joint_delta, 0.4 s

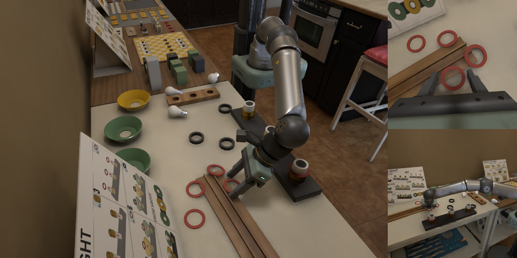R joints 26 70 0 38 -37 69 -82, 659 -440 839, -14 -55 -82, -94 34 -6, 64. Torso joints 454. Base. Camera 1051 -658 1424, -73 21 -65, 30 95 -3

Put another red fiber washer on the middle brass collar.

R500497500508499493499488
